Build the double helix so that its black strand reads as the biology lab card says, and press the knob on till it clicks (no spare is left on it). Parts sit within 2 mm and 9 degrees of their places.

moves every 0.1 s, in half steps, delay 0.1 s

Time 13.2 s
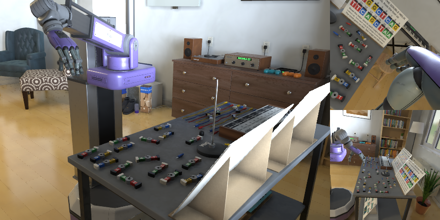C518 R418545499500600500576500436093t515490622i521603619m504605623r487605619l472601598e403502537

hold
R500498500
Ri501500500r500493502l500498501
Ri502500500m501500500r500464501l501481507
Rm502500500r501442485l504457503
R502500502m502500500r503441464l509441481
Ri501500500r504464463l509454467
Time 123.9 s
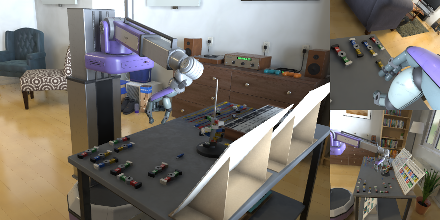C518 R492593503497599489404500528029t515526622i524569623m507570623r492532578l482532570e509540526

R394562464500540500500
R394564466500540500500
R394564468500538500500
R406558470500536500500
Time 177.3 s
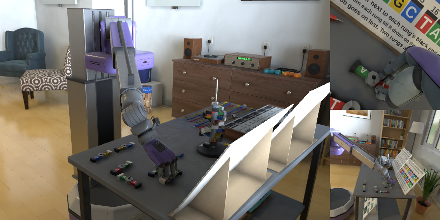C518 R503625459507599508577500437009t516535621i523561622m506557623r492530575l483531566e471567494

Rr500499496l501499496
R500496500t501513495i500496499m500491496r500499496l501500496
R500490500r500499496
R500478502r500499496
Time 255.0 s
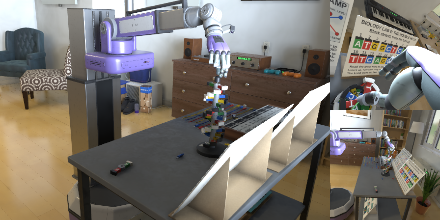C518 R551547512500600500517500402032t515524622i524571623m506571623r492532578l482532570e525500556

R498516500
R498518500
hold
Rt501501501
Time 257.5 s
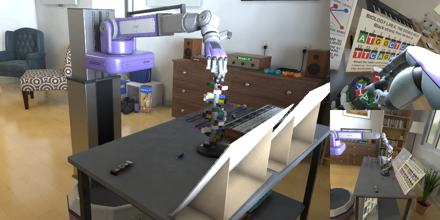C518 R550553517500600500517500402024t515528622i524568623m506566623r492532578l482532570e524505561

Rt500504500i500495500m500494500
Rt500499500i500495500m500494500
Ri500495499m500499499
R498498502i500495499
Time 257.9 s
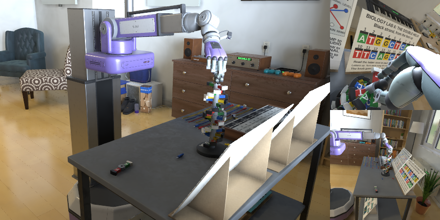C518 R550553517500600500517500402018t515528622i524561622m507561624r492532578l482532570e524505561

R498496502
R498494502t501505499i499500500m500495499
Rt501510497i499498499m499493498r500499496l501500497
Rt501510497m499493498l501499496
Rt501510497i499496499m499492497r500499496l502499496
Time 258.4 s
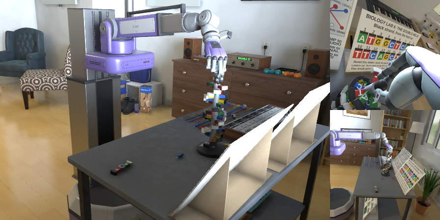C518 R550552517500600500517500402016t515530622i524560622m507561623r492532578l482532570e524505561

Rt501511497i499495499r500499496l502499496
R498498500t500505499i500498500m500496499r500500499l500500499
R498500500t500499500i500501500m500501500r500501502l499500502
R498502500i500501500
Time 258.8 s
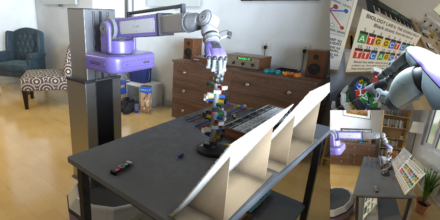C518 R550552517500600500517500402016t515530622i524560622m506561624r492531574l483531565e524505561

Rt500499500i500501500m500501500r500500501l500501502
Ri500502500m500501500
Rt500499500m500502500
Rt500495500i500505500m500505500
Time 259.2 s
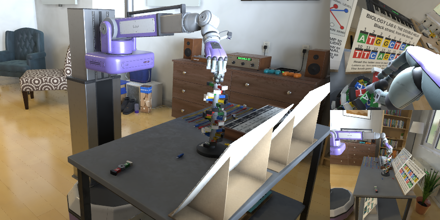C518 R550553517500600500517500402019t515528622i524562623m506563624r492531576l482532567e524505561

Rt500492500i500510500m500511499r500500501l500500502
R498492502t500490500i500513500m500513499
R496482502t500489500i500514500m500513499r500500501l500501502
R498466500t500489500i500513500m500511500l500501502
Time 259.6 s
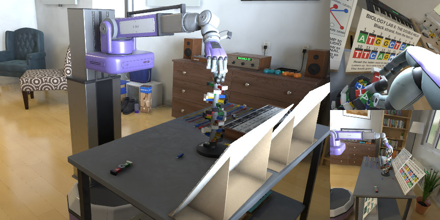C518 R550552517500600500517500402040t515519622i524574623m506575623r492531577l482532569e524505561

R498452500t500492500m500508500r499500501
R482448502t500496500
R454454506l500500501
R424460508
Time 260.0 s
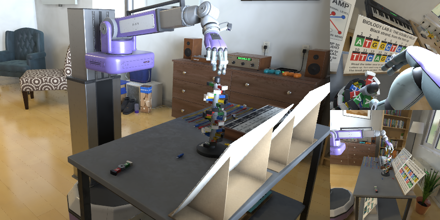C518 R549544517500600500517500402059t515510622i524584623m506585623r491531578l482532570e523498561

R404460508
R404462510
R410466510500500502500
R428474508
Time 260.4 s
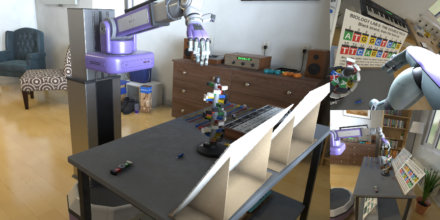C518 R531536518501600500517500402060t515510622i524584623m506585623r491531579l482532570e509492564

R448478504
R470488502
R486494502
hold
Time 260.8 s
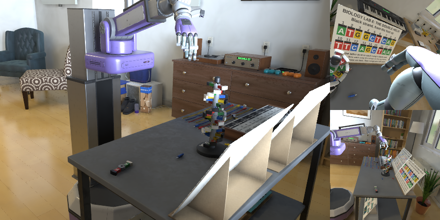C518 R522533519500600500517500402060t515510622i524584623m506585623r491531579l482532570e500489566

hold
hold
hold
hold
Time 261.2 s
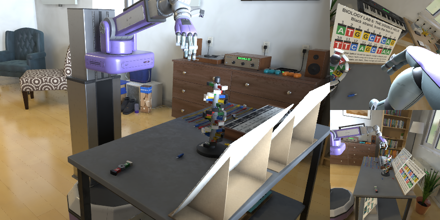C518 R522533519500600500517500402060t515510622i524584623m506585623r491531579l482532570e499489566

hold
hold
hold
hold
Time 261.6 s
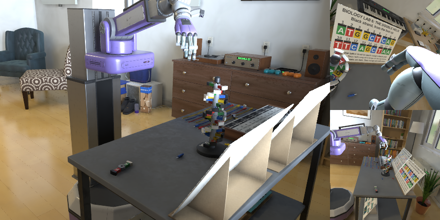C518 R522533519500600500517500402060t515510622i524584623m506585623r491531579l482532570e499489566

done
